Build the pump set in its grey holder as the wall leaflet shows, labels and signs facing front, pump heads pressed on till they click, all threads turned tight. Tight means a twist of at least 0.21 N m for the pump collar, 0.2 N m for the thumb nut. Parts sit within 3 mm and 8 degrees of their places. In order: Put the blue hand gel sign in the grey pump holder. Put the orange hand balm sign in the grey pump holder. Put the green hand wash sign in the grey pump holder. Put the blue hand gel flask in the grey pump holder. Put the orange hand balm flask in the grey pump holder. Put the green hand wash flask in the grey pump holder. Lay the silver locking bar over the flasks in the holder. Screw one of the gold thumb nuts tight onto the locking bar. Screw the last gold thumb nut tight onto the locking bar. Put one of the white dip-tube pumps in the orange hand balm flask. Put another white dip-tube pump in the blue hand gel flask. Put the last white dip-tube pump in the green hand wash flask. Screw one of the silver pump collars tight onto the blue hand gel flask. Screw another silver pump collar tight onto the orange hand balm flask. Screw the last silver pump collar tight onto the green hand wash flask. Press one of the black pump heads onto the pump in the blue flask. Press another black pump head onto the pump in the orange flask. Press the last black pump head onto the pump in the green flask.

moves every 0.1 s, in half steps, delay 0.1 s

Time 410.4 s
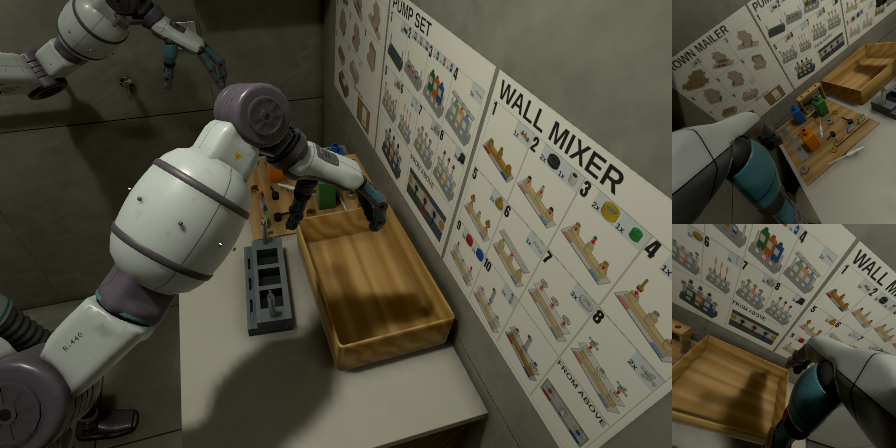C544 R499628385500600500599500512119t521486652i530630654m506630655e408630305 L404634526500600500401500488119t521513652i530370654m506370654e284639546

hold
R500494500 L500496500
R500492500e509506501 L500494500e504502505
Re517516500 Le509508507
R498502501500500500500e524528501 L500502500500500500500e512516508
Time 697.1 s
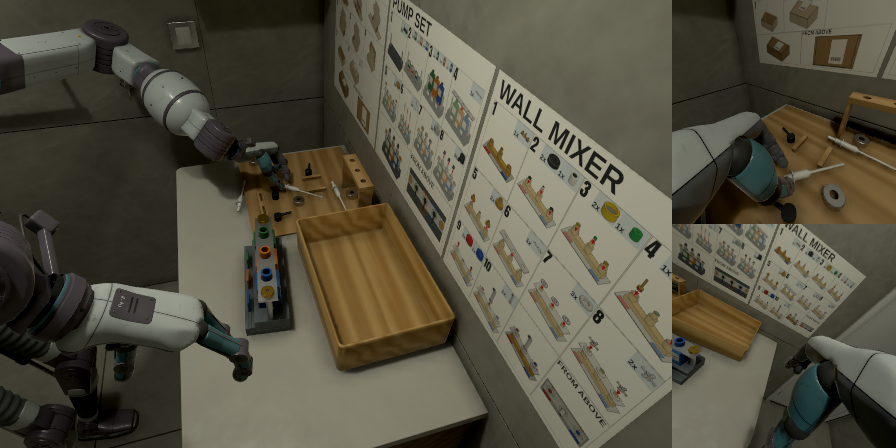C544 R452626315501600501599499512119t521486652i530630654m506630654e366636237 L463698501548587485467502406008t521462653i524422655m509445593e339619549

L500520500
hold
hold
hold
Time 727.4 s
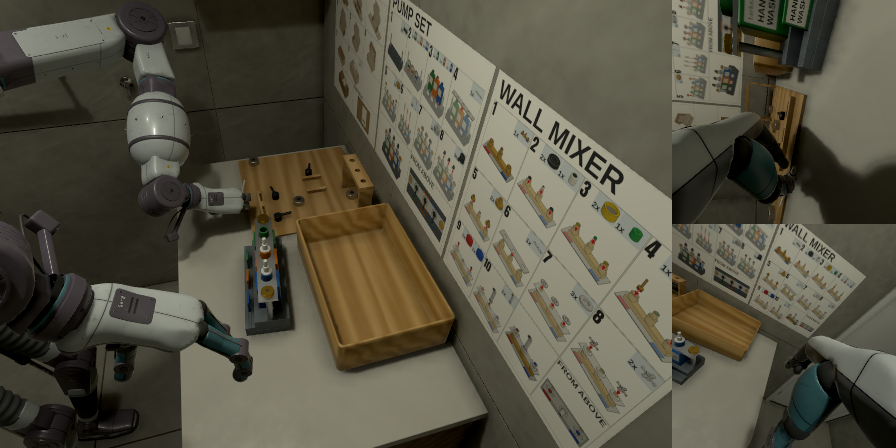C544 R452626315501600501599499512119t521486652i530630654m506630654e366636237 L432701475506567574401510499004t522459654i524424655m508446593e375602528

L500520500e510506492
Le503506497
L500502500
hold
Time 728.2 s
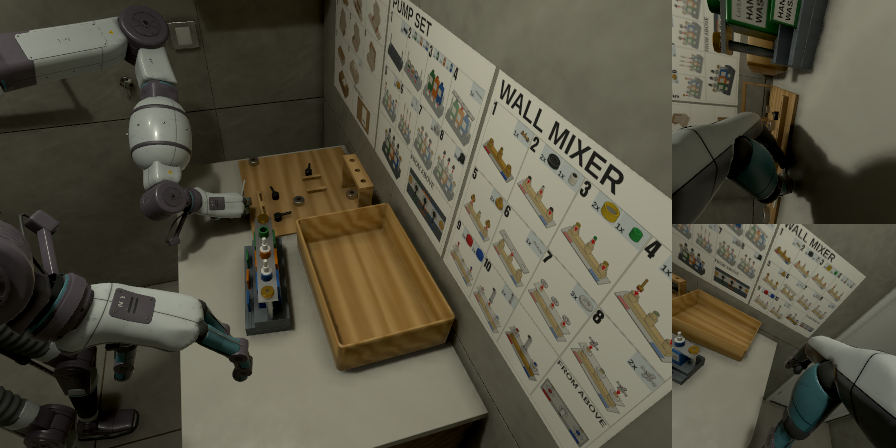C544 R452626315501600501599499512119t521486652i530630654m506630654e366636237 L432703474506567574401510499001t521457654i524427655m508446593e376603527

Lt500494500i501506500
Lt500499499i500503499
Lt501493497i501508497m500500498
Lt502486495i503514495m500501496
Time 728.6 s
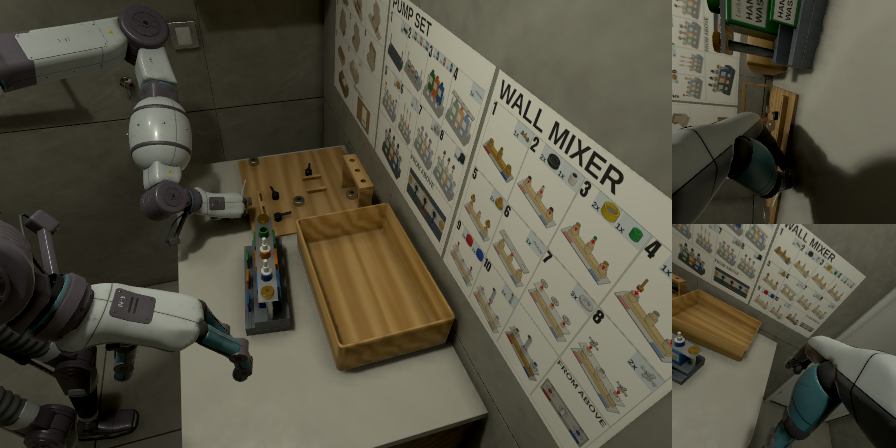C544 R452626315501600501599499512119t521486652i530630654m506630654e366636237 L432703474506567574401510499000t521455654i524430656m508446593e376603527

Lt502481493i503517493
Lt502482494m500500496
Lm500500496
Lm500500496
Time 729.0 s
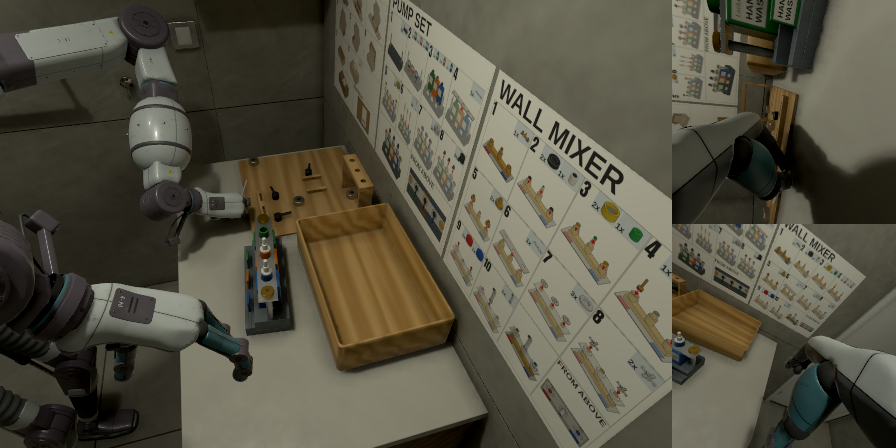C544 R452626315501600501599499512119t521486652i530630654m506630654e366636237 L432703474506567574401510499000t520453653i525431655m508446587e376603527

Lt504483494m500500496
hold
L500498500m501500496
L500486500
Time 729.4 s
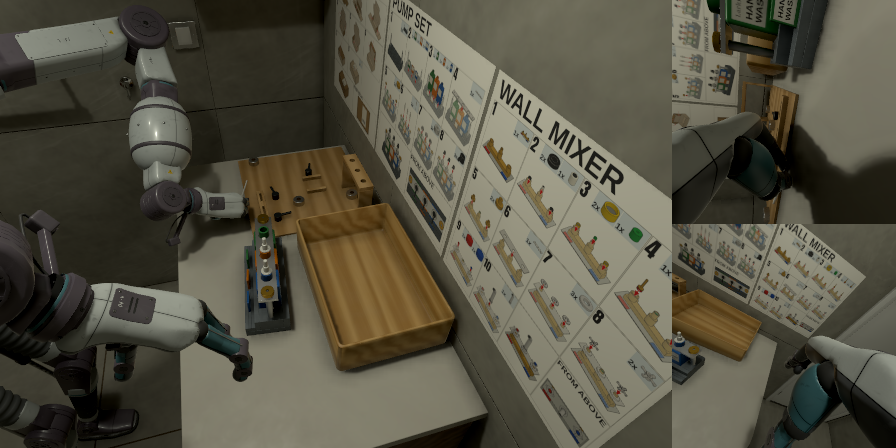C544 R452626315501600501599499512119t521486652i530630654m506630654e366636237 L432703474506567574401510500000t521453653i525431655m509446583e376603527

L500468500m500500497
L500442500m500499498e489466511
L501422497e484452515
L505402491494500500500m500498498e474444521
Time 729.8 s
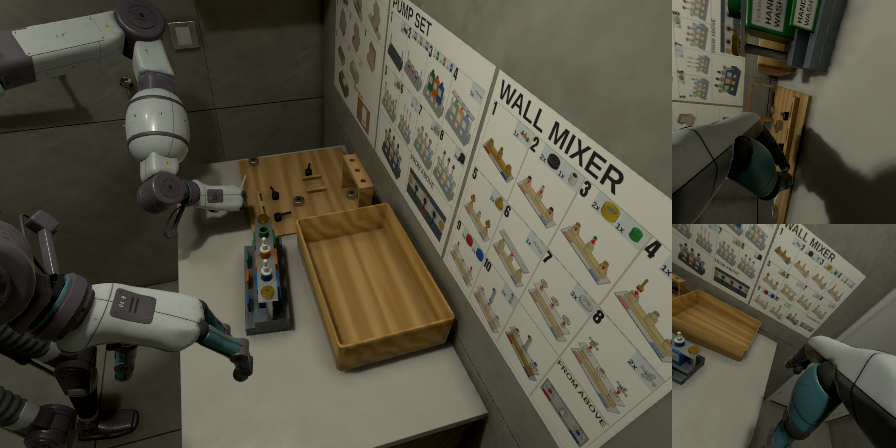C544 R452626315501600501599499512119t521486652i530630654m506630654e366636237 L432695475507567574401510500000t521453653i525431655m509445580e375600528

L509394484487498499500e467444526
L514400475476498499500e462452528
L521410466467498498500e461460526
L526428462461498500500e463472526
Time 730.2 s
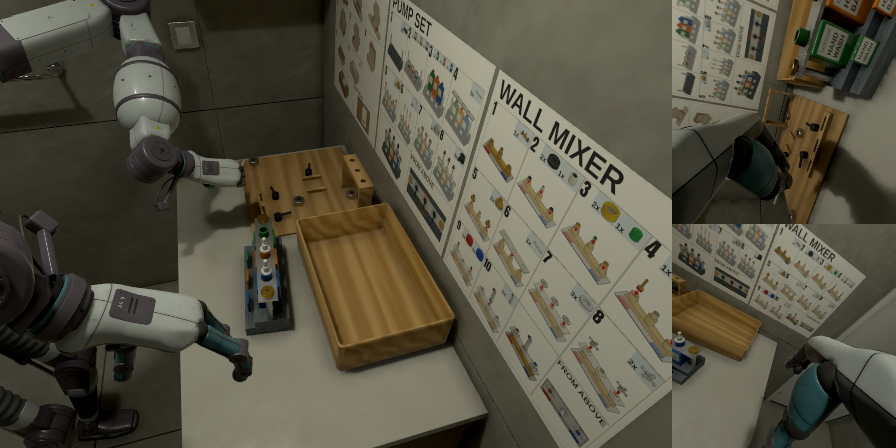C544 R452626315501600501599499512119t521486652i530630654m506630654e366636237 L435673469507577563401511497000t521453653i525431655m509444578e366587535

L526444462461498499500e469482519
L526454462461498499500
L526454462461498499500
L524458462459498499500
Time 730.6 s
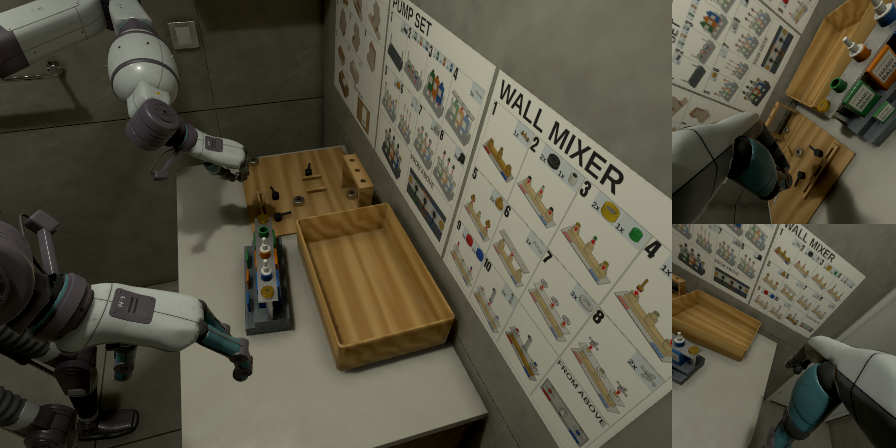C544 R452626315501600501599499512119t521486652i530630654m506630654e366636237 L440663460506591540401510493000t521453653i525431655m509444578e361584538

L524458462460498497500
L524458462460498497500
L524460462461498499500e479498513
L526462462459498499500e482498509
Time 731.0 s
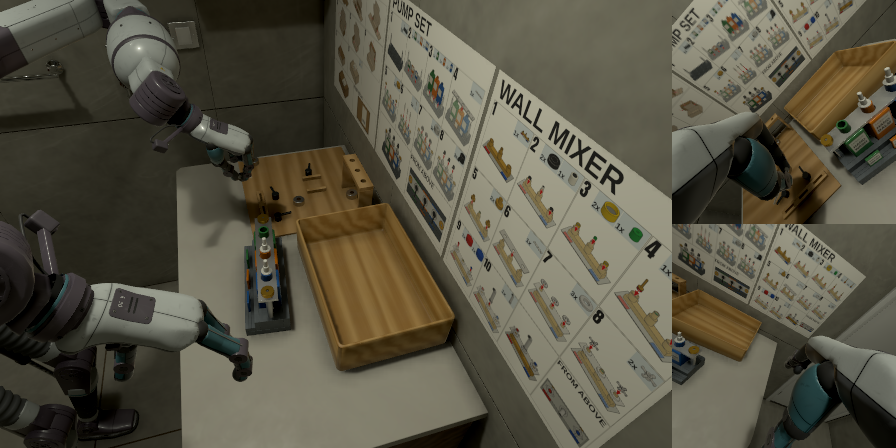C544 R452626315501600501599499512119t521486652i530630654m506630654e366636237 L444656452507598517401509490000t521453653i525431655m509444578e357585541

L526460462459498499500
L524462464458498497500
L524462464460498497500
L524464464460498497500
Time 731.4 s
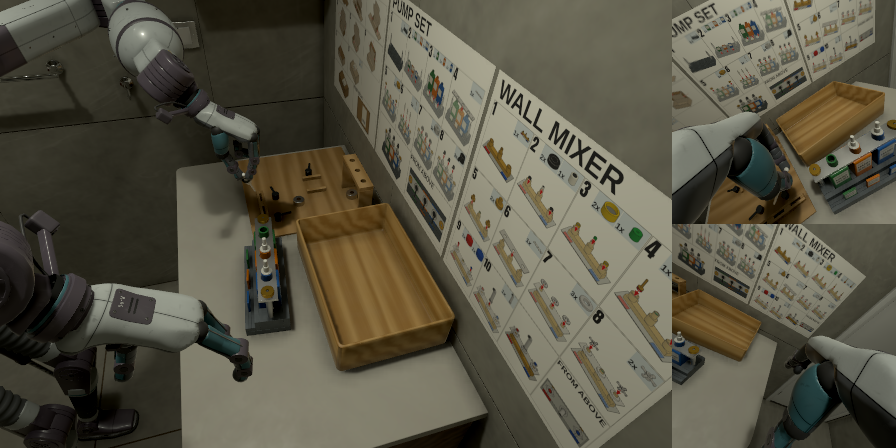C544 R452626315501600501599499512119t521486652i530630654m506630654e366636237 L450646442508599486401506486000t521453653i525431655m509444578e353585543

L526464464461498499500
L524466464459498499500e491510506
L524464464459498499500e493508505
L524464462460498497500t505483494e495514504
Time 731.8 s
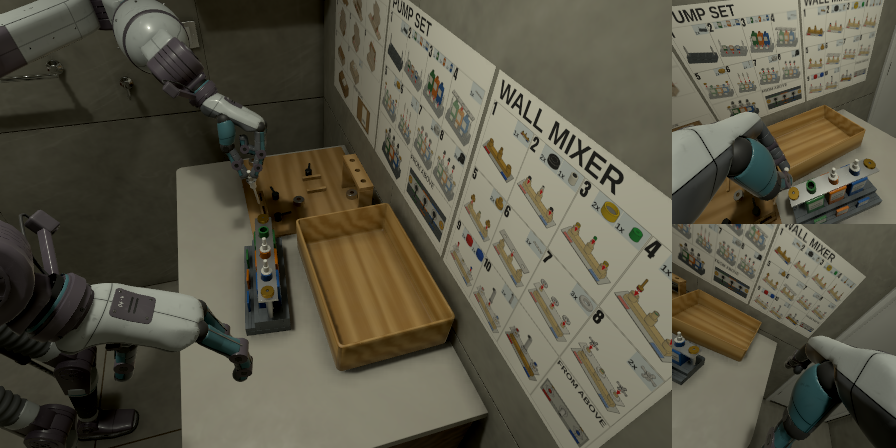C544 R452626315501600501599499512119t521486652i530630654m506630654e366636237 L454640434508592462401502484000t521453653i525431655m509444578e352587544

L524466462460498497500e500516500
L523472467462498498500e502518499
L519482471470498499500
L512502482480498499500
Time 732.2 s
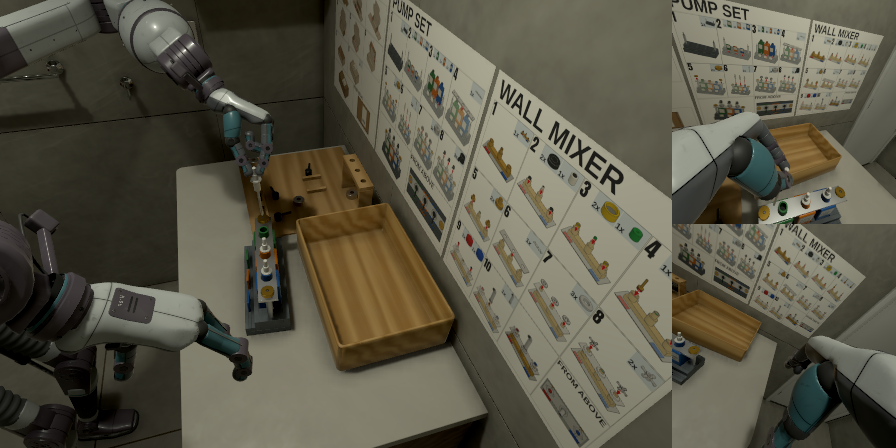C544 R452626315501600501599499512119t521486652i530630654m506630654e366636237 L459632425510578438401499483000t521453653i525431655m509444578e352591544

L506514489488498498500
L501516497
L499508498
L500500500
